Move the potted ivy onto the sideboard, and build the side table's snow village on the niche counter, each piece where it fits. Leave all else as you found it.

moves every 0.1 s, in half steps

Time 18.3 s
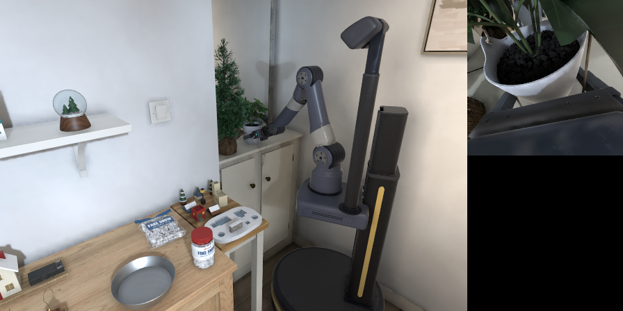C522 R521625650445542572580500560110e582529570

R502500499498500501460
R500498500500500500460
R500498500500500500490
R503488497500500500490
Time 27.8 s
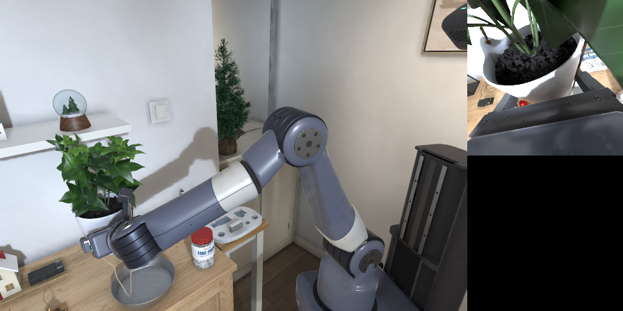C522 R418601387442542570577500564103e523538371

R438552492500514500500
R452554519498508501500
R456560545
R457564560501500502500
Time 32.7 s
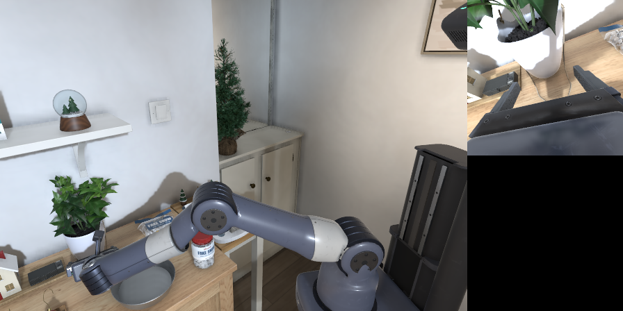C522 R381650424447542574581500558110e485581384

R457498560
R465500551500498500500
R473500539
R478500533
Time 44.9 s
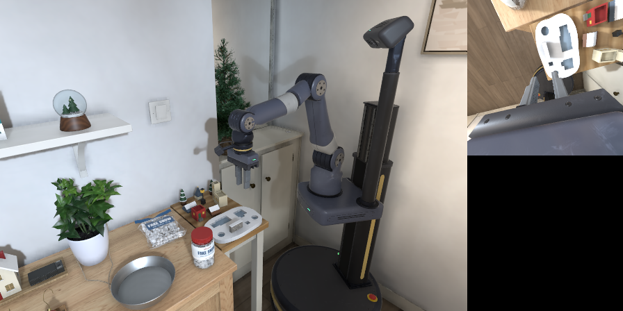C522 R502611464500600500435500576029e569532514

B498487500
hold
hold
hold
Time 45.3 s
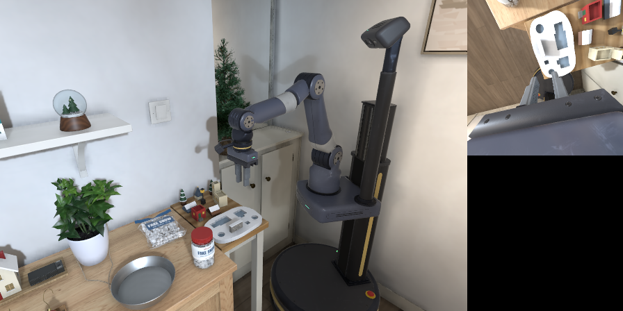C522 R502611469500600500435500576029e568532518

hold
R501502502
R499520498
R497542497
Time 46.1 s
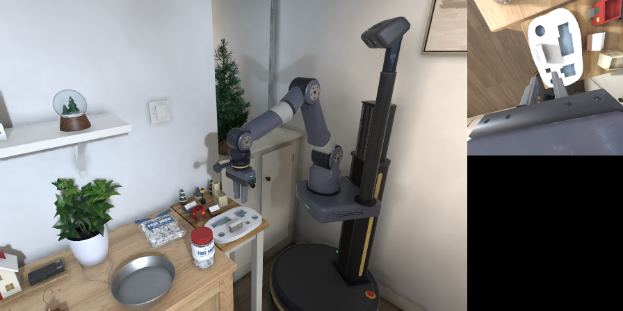C522 R500627467501600501435500576029e562537513

R491588493
R493584492
R496572495
R498554501
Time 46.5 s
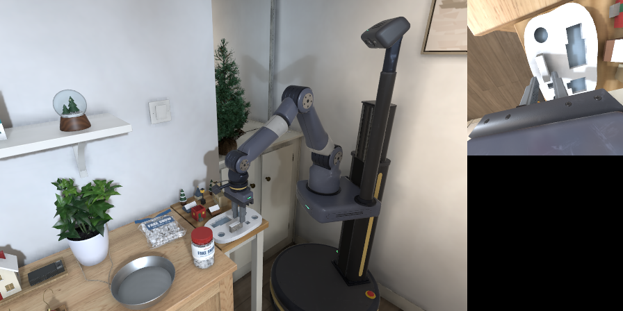C522 R498648464501600501435500576029e555543507

R501538502
R501526502
R501514502
hold
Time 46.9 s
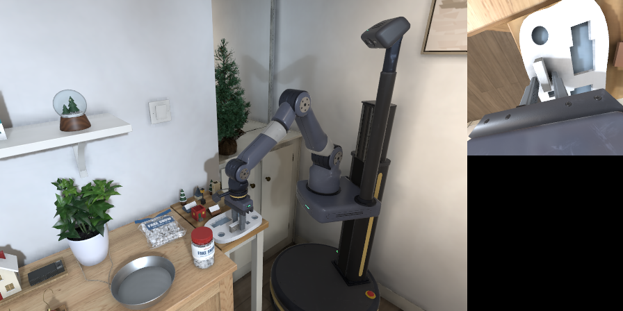C522 R498655464501600501435500576029e553546505

hold
R503496501499498498471
hold
R501498502498500501500
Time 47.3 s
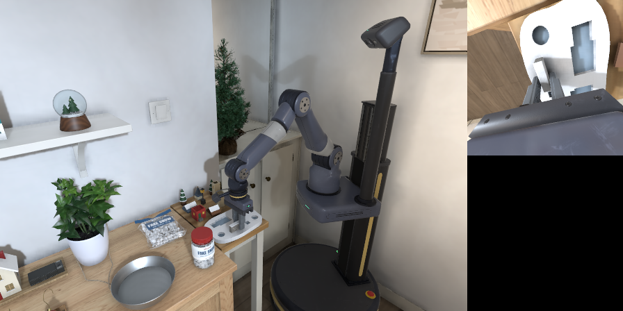C522 R498655464501600500435501576021e553546505

hold
R501496502
R501482502
R501464502
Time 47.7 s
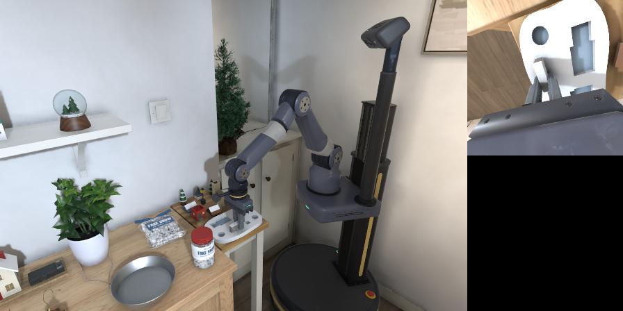C522 R498654464501600500435501576015e553545506

R501442502
R501428504503500501500
R501428502
R501436502
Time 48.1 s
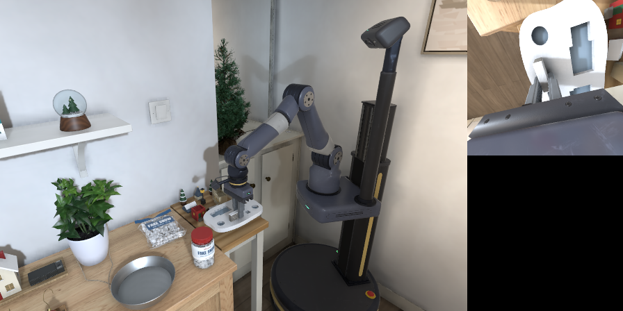C522 R498642464501600500435501576015e558541509

R501452502
R501464504
R501480504
hold
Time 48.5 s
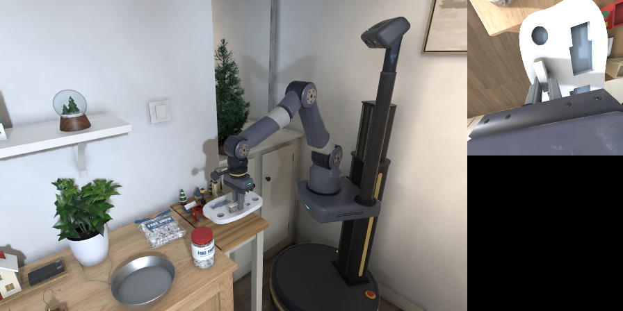C522 R498634464501600500435501576015e560539511

hold
R503480514
R507464532
R512458559
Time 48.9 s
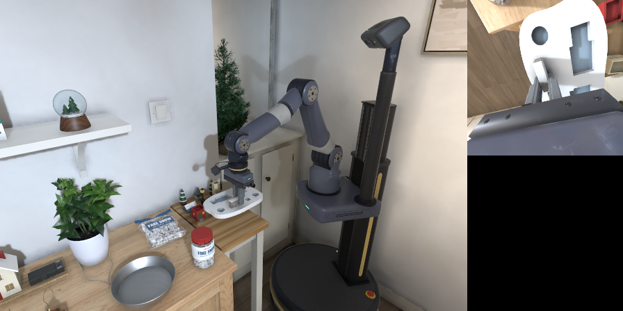C522 R499629469501600500435501576015e562537513

R520466582
R529474596
R535482600503502501500
R540488602
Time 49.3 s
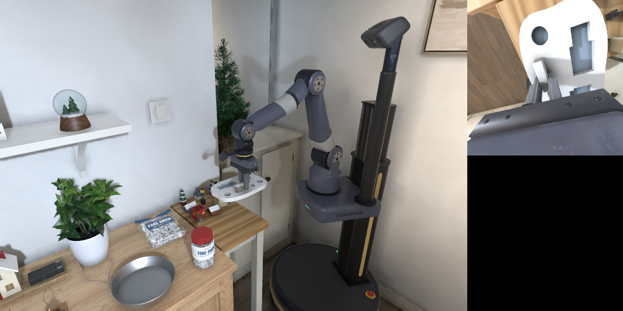C522 R505625489501600500436501577015e571530524

R544492601
R545496599
R544500601
R540502601501500502500
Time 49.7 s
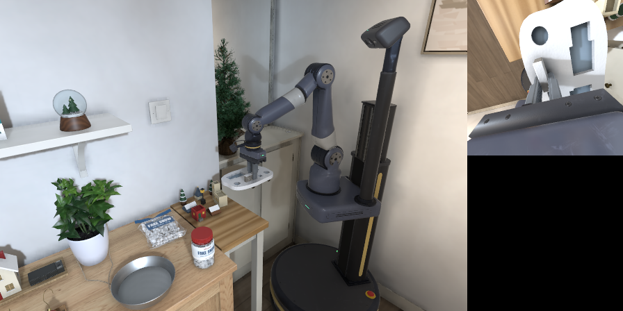C522 R515625510500600499436501577015e583525535

R535502600
R534502603503502501500
R532502603
R531502601
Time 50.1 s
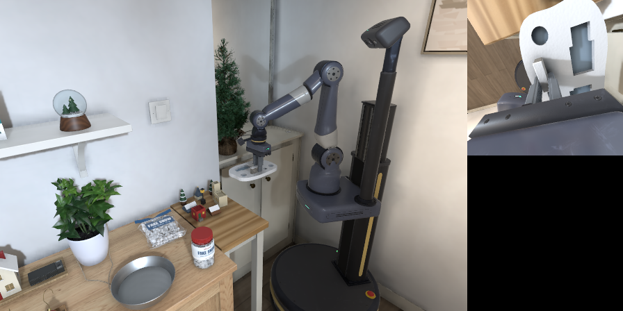C522 R522626532500600499436501577015e593523541

R532502603503500501500
R531502601
R534500603
R536498602504500501500
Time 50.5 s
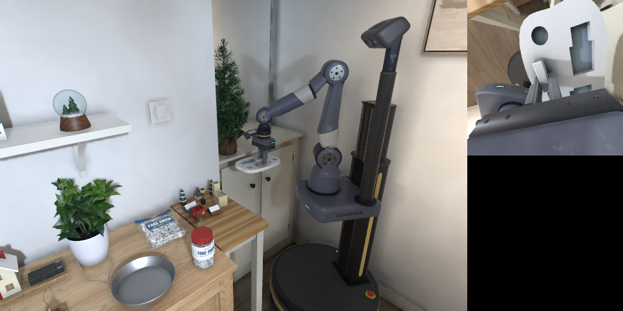C522 R529627551499600499436501577015e600522543

R536496602
R536494602
R535492600504500501500
R533490601
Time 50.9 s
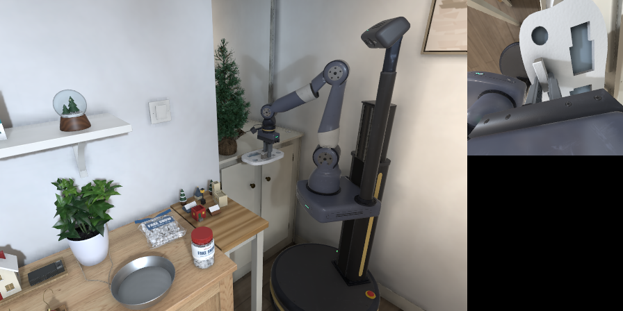C522 R538627575499600500436500577015e602522542

R530488604504498501500
R525484606
R518482606
R514482607
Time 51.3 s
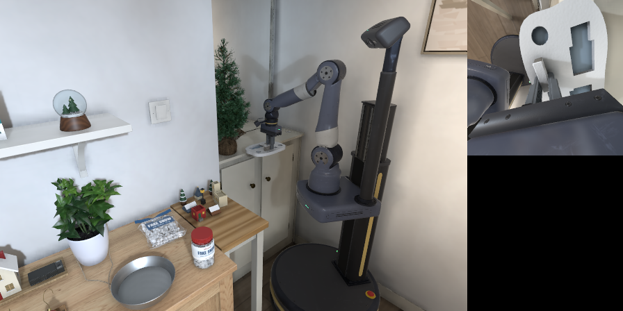C522 R543624598499600500435499576015e598522546

R508482607504500501500
R503482605
R499482611
R498486609
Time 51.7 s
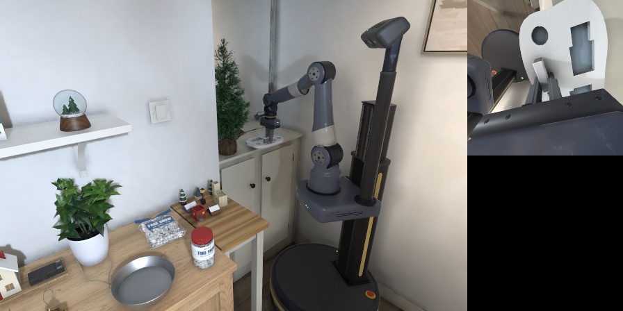C522 R544621621499600501435499576015e591524557

R500488608
R504492607
R509496605504500501500
R516502598
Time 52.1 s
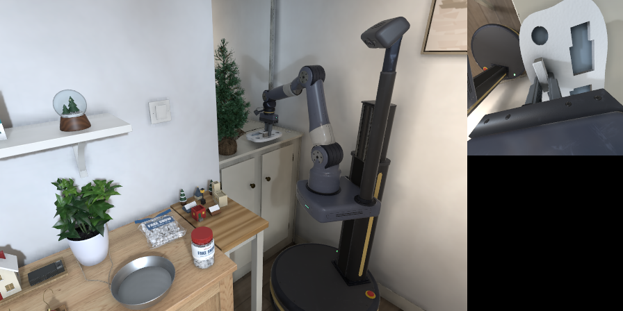C522 R546621644499600501435498576015e585529572

R519506584
R515510560
R510514541
R504522518
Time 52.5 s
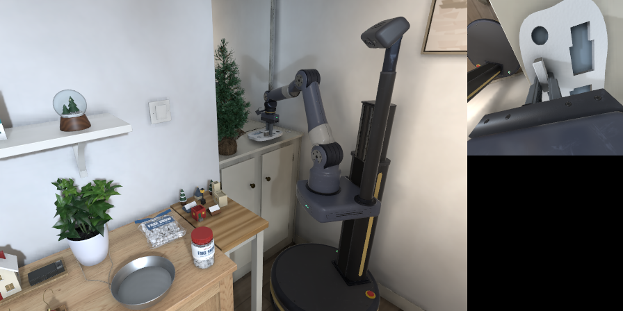C522 R549624656499600502435498576015e583534582

R501528504
R501526497
R500522500
R499512498
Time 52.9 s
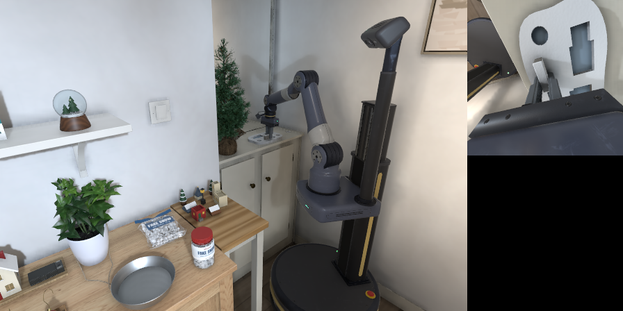C522 R549630656499600501435498576015e582535585

hold
hold
R499508498501500502510
R499508498501500502508
hold
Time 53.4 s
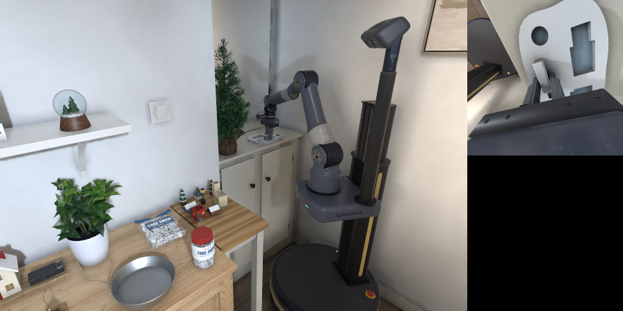C522 R549631656499600501435498576024e582536585

hold
R501486497
R501462497
R498446494
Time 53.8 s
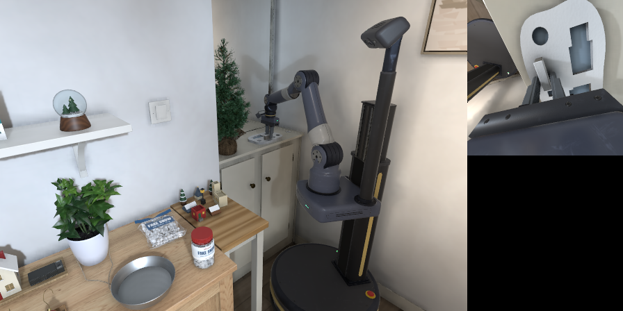C522 R549627656498600502435497576023e582534584

R495450485500504500500
R489456463500510500500
R481464435500516500500
R478474412498522501500
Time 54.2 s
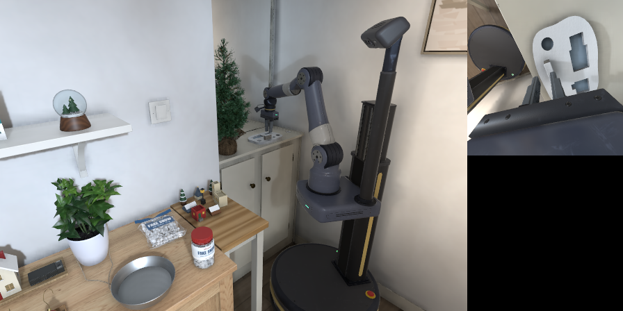C522 R547618651498600502439497579023e584530575

R480484401498526501500
R486492395498528501500
R491500391498530501500
R494506394498530501500
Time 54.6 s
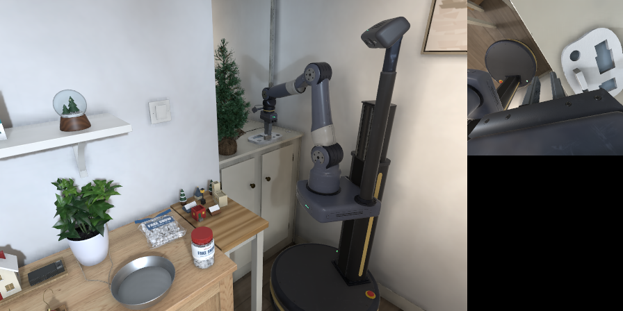C522 R543616626498600502459497591023e589525560

R496510391498530501500
R494514394496530501500
R491518395496532501500
R483520398497534499500
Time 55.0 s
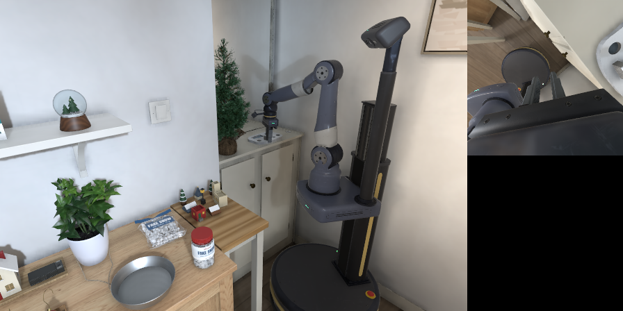C522 R542618603498600502481498598023e596523548

R476522396496536499500
R467522399496536501532
R457520407498536501500
R447518410498534501500
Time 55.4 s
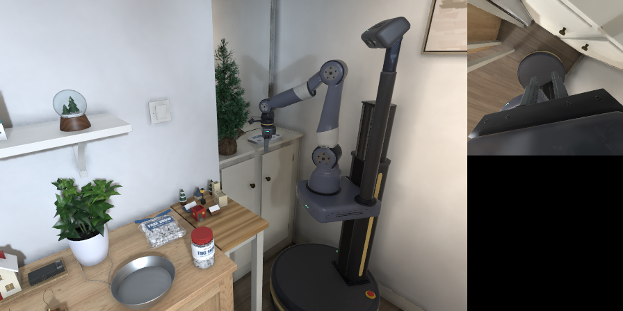C522 R535623582499600501508499600034e599522544

R439516411496532499500
R437514416496532499500
R432512416498532501500
R430508416498534501500
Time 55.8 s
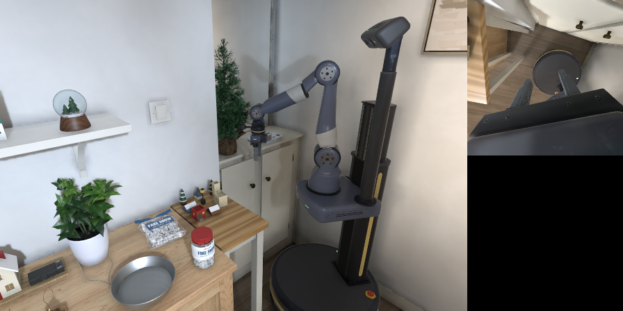C522 R522626563500600501532499595055e592523545

R429506419498534501500
R426506422498534501500
R422504424498534501500
R419502427498534501500
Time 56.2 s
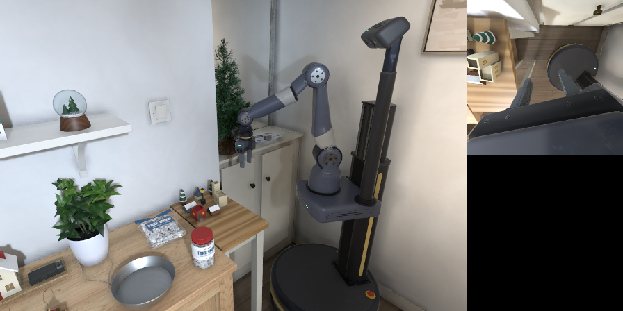C522 R506628545501600501555499583055e579525543

R419502431498534501500
R418506429498536501500
R421508426498536501500
R429512430498534501500
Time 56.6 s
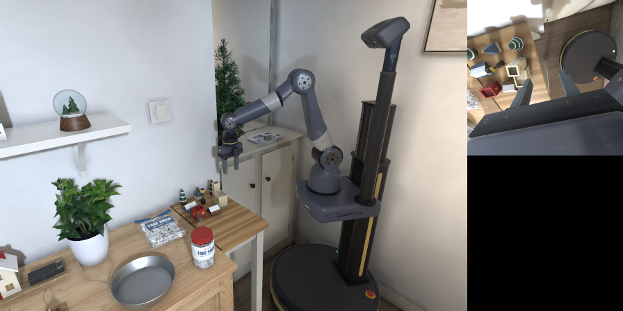C522 R488629530501600500575499566055e563531538

R438518433498530501500
R450522443500524500500
R469522460500516500500
R484518480499510503500
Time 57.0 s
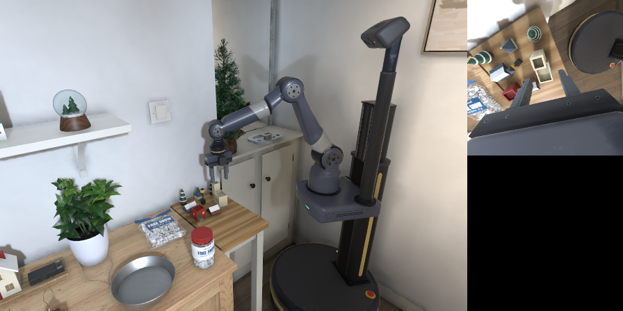C522 R478634517502600501586498551055e552538532

R495508493
hold
hold
R503524501
